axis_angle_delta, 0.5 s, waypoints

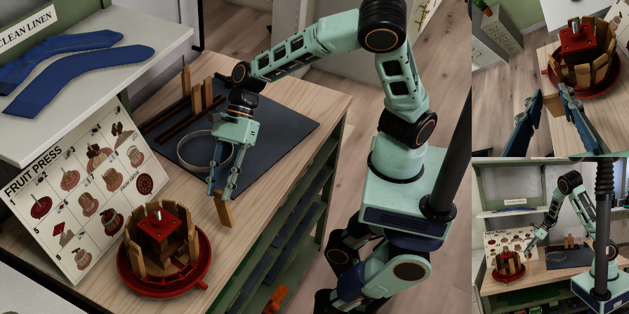R 440 273 190, 7 69 -72, 96 -24 -14, 31. Base. Camera 155 1094 1108, 21 -70 -68, -96 -28 0

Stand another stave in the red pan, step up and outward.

position: -1.4 8.7 0.4; rotation: 0.18 -0.08 0.98 21.1; gripper: 0.0
base: 0.0 0.0 0.0
